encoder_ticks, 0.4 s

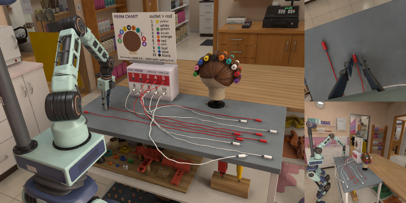R joints -28 44 -13 94 27 43 -90, 535 221 23, 0 17 -98, 100 -2 -1, 22. Torso joints 318. Base. Camera -585 -711 702, 79 43 -43, 45 -89 -8
1730,2548,1903,3117,2360,2537,1025,22,318,0,0,2048

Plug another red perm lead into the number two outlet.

1730,2550,1902,3119,2364,2534,1014,0,318,0,0,2048
